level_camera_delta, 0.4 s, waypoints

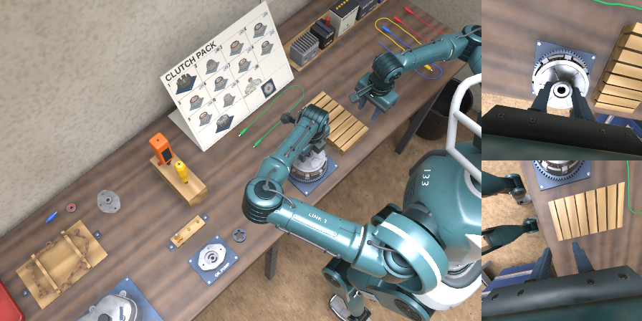R 336 1171 718, -2 100 0, -68 -2 74, 40. L 156 1236 612, 1 100 1, 73 -2 68, 39. Base. Camera 1328, -3 90 43, 100 4 0

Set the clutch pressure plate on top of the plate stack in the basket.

R500500500 L500508499499499500490 B500500500
